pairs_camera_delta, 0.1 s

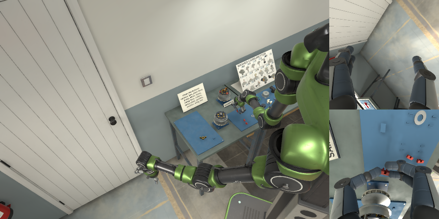R 617 15 1682, 16 69 71, 60 50 -62, 9, tips 0 -14 128, 12 10 129, -12 15 130. L -113 424 1260, -29 51 81, 86 52 -1, 126, tips 0 75 145, 12 -74 147, -12 -74 147. Base. Camera 2184, -15 -69 -71

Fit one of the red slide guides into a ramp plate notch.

R: position x=-56 y=-14 z=-26 rotation rx=-2.6 ry=-10.9 rz=-10.9 grip=-9 thumb thumb_x=+0 thumb_y=+2 thumb_z=-2 index index_x=+0 index_y=+0 index_z=+0 middle middle_x=+0 middle_y=-4 middle_z=-2 | L: position x=+0 y=+0 z=+0 rotation rx=+0.0 ry=+0.0 rz=+0.0 | base forward=+0 left=+0 turn_left=+0.0
